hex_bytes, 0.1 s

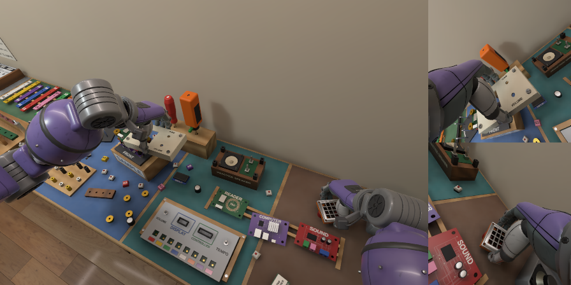R 263 604 295, 0 100 0, -4 0 100, 55, tips 15 10 124, 24 80 126, 6 81 125, -10 40 61. L -184 443 433, -12 99 8, -46 1 -89, 75, tips 14 -3 125, 21 -93 126, 3 -92 125, -13 -91 121. Base. Camera 630, -5 74 68, 100 7 0

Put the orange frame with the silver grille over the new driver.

80080080080080080094F800800800800800800800800800800800800800800800800800800602800800800800800800800800800800800800800800800
